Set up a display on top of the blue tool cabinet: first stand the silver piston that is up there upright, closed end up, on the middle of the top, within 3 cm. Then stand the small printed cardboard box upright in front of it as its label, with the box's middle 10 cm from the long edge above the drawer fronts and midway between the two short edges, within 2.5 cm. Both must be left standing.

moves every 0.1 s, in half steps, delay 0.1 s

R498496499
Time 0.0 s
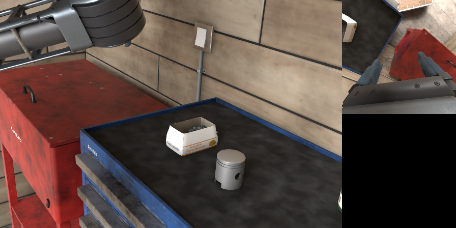C523 R462563509500600500401500516094e476528422

R510500483500508500500
R531506459500520500500
R552512437500528500500
R561514424500530500500e485516419
R566514419500532500500e471490412
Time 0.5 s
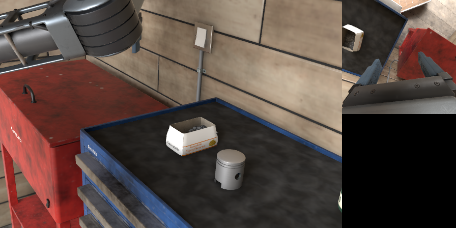C523 R469566500500600500405500530094e475530415

R567514417500534500500e464478414
R569514416500534498500e468494424
R567516417500532498500e472508433
R567518417500532500500e473514437
R567518417500532500500
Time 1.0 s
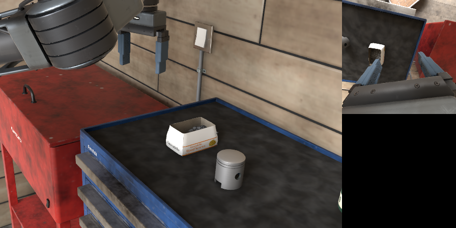C523 R487570479500600500417500556094e467529394

R568520419500532500500
R566522419500532498500
R566522419500532498500e480514462
R566524419500532498500e481512468
R566526419500532500500e487522472
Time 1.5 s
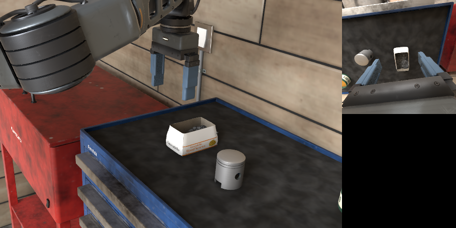C523 R506577458500600500437500578094e462534382

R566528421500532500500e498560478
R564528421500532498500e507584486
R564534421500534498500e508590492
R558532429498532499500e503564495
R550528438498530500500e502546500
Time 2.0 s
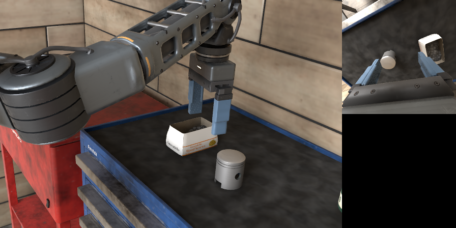C523 R523585438500600501463499593094e461550376

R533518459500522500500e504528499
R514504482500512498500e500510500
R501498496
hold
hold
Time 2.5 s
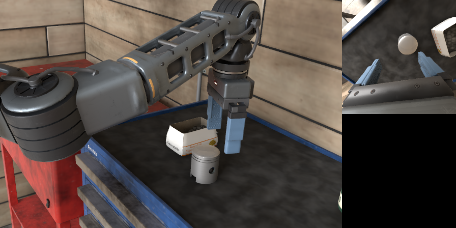C523 R529589431500600500476500597094e461556376

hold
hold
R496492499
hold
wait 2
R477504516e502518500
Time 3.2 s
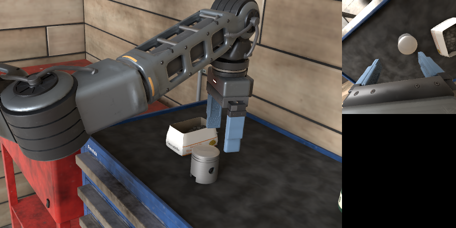C523 R529588431500600500475500597094e461556376

R461512533
R464526530
R479536516500500500486e501548504
R489552505e499562504
R492562502e495574505
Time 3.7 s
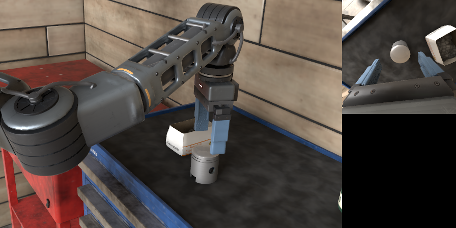C523 R523594436500600500476500597094e461563376

R493562498e493566504
R495552497e494562508
R495530497
hold
hold
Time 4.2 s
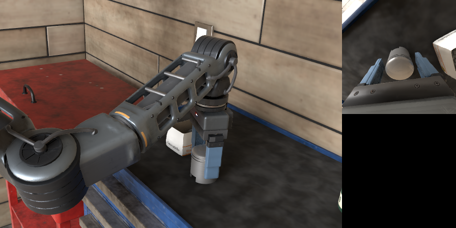C523 R522608437500600500475500597080e460579378

R500496498500500500460
R500496498500500500460
R498496499500500500460
hold
R498496499500500500460
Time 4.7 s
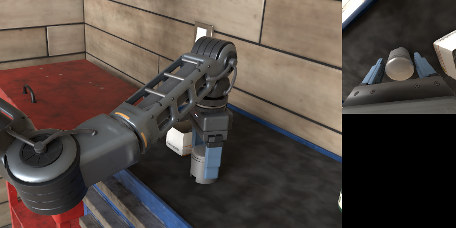C523 R522608437500600500475500597070e460579378

R498498499500500500460
R498498499500500500460
R498498499500500500490
R498494499500500500490
R498482499500500500490
R500468498e503470495
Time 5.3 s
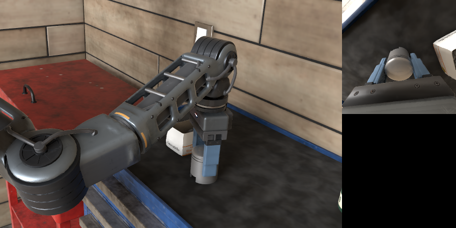C523 R522608437500600500475500597058e460579378

R500456498e505462497
R498454499e506470500
R498468500e505486503
R498484499e500492498
hold
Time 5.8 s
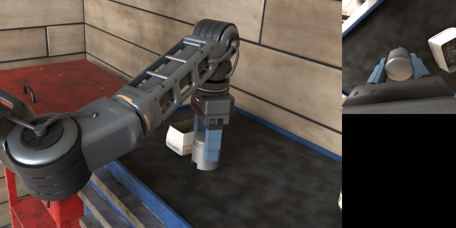C523 R522600437500600500475500597058e461572377

hold
hold
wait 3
R522490513e514470513
R546484527e525432525
R567484536e533414541
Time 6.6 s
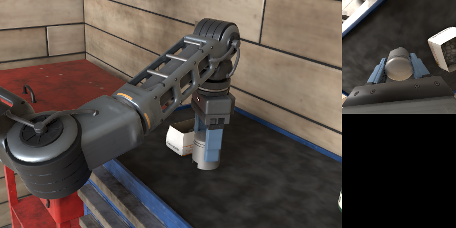C523 R524599438500600500475500597058e462570378

R574492539
R570510538
R556532531e527494549
R531540517e510500524
R512538505
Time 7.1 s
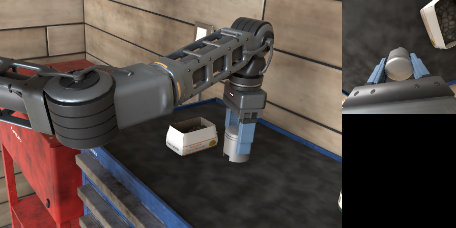C523 R541601447499600500475500597058e471558392

R500530500
R498518499502500500536
R497508497
R497502497500500500500
R498502499
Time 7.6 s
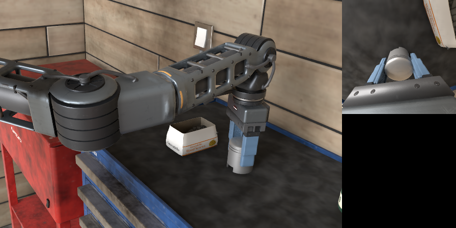C523 R543608448500600500475500597060e471561393

hold
R498496499
hold
hold
hold
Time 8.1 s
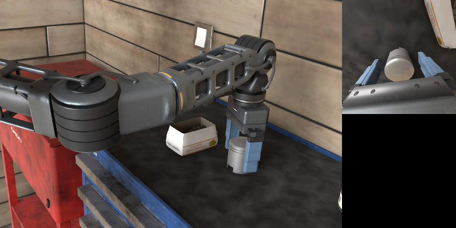C523 R543609448500600500475500597094e471561393

hold
R498462499500492500500
R494428501500482500500
R477408514500478500500e498450499
R456414528500478500500e494436493
R433440544500478500500e488444485
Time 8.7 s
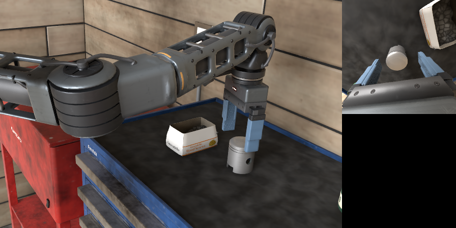C523 R540596450500600500464500593094e472555393

R415472557500478500500e490468486
R407498565500476500500e493496487
R409508563502478500500e499510494
R419518556502478501500e502518500
R435522544500480502500e502518501
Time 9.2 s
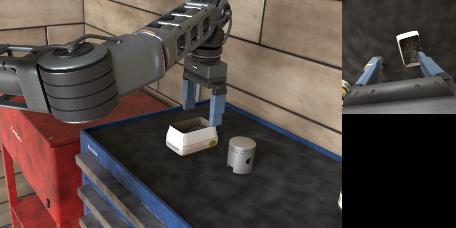C523 R519592465501600500446501584094e470548390

R461516525500488502500
R484506508
hold
hold
R506516500500502500500
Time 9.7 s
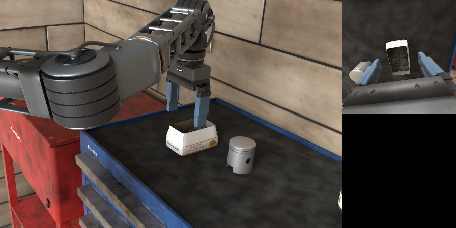C523 R512595470500600500440500580094e470551391

R515538500500506500500
R517554504
R516558506
R513550509e504526509
R510538508e504514509
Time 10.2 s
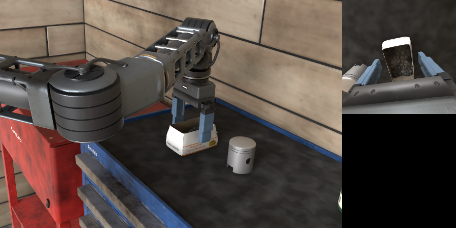C523 R516607471499600500442500582094e471557393

R505516503
R500504500
hold
R498496499500502498493
hold
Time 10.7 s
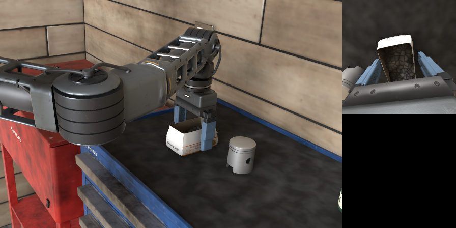C523 R518611472500600500442500582094e472559394

R497496497500500500500
hold
R498496499500500500493
hold
R498496499502500500493
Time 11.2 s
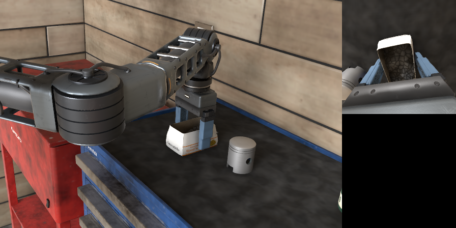C523 R518611472500600500443500582080e472559394

hold
R499496496500500500493
hold
hold
R498496499
R498488499500500500493
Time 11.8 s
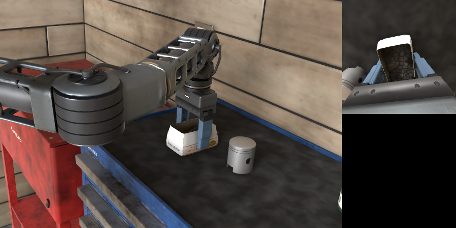C523 R518611472500600500442500582071e472560394

R498474499500500500504
R498458499
R498450499
R498454499
R498470499
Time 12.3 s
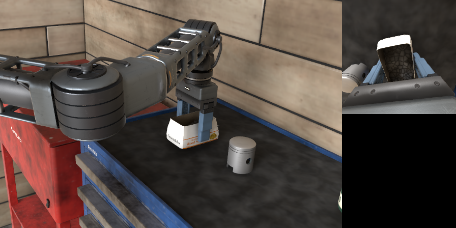C523 R518605472500600500442500582071e472557394

hold
hold
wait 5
R499494496
hold
R497492497
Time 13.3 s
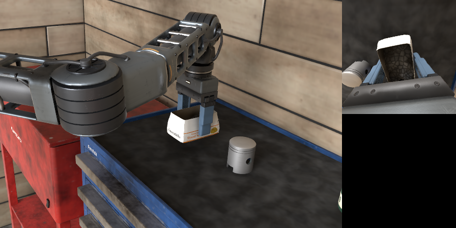C523 R518603472500600500442500582071e472556394

hold
R498492499e500492500
R498494499
hold
Re500494500
Re500490498
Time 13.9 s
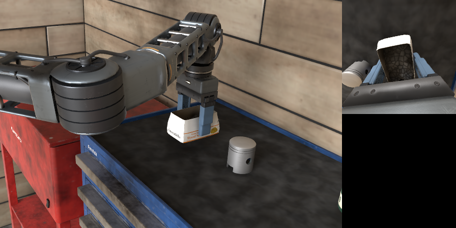C523 R518603472500600500442500582071e472555394

Re500488498
Re500486498
Re500486498
R498494499e498484499
Re498482499
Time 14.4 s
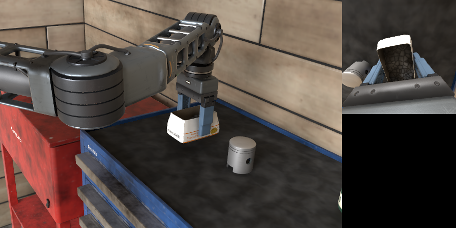C523 R518603472500600500442500582071e472552394

Re498480499
Re498482500
Re498480499
Re498480499
Re498476500
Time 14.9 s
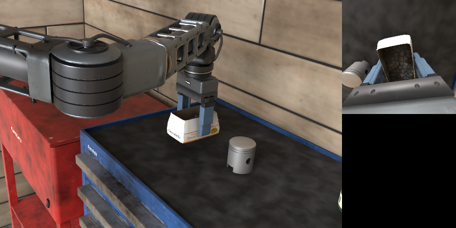C523 R518603472500600500442500582071e472548394

Re498476500
Re498476500
Re498480500
Re498482500
Re499482502
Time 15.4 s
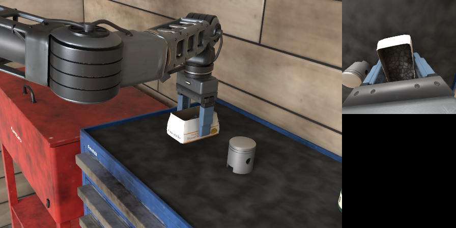C523 R518603472500600500442500582071e471542394

Re497482503
Re497478503
Re497476503
R497492497e499480502
Re498484500
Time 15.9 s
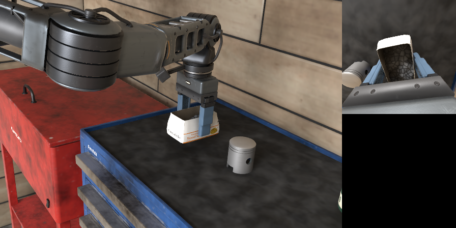C523 R518603472500600500442500582071e470537395

Re498490500
hold
Re500492502
R498490499
hold
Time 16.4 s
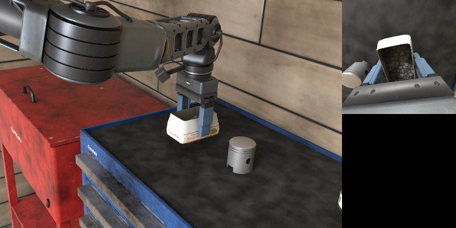C523 R518603472500600500442500582071e470535395

hold
Re502488500
Re509462502
Re514438505
Re514428507
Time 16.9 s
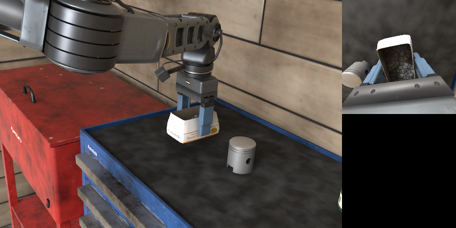C523 R518603472500600500442500582071e471532395

Re513426511
Re512430515
hold
Re511428526
R497490495e510416530
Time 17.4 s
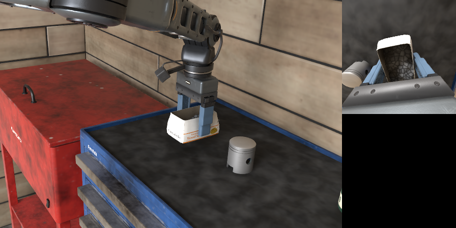C523 R517603472499600500443499582071e474516398

R488486470500500498500e496430499
R472490439e478466456
R468484409500498498500e465472428
R468486393e456478418
R481488385e452482419
